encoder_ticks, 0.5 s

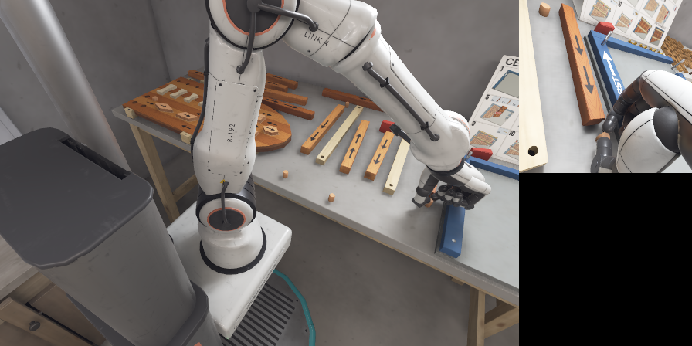R joints 52 4 126 24 18 -41, 428 -390 873, 1 -1 -100, 77 -64 1, 0, tips 24 50 154, 26 81 156, 9 62 100, -14 57 89, -30 56 81. Torso joints 421. Base. Camera -196 -256 1409, 60 41 -69, 55 -83 -1
2638,2089,3477,2316,2251,1581,0,24,50,154,26,81,156,9,62,100,-14,57,89,-30,56,81,421,0,0,2048

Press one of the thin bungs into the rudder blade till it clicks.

2637,2081,3473,2294,2262,1598,0,25,55,153,27,77,155,9,62,92,-14,58,83,-30,58,75,421,0,0,2048
